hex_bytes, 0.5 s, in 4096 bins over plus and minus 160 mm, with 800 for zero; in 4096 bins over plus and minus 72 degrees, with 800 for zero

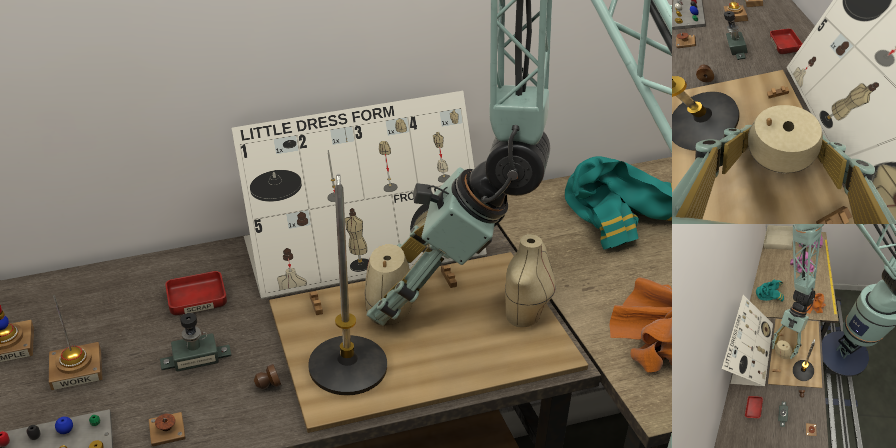R 46 962 1133, -56 82 13, 23 0 97, 110. Camera 1009, -3 59 81, 100 4 0

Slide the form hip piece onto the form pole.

AA275049F8887FE74C6E6
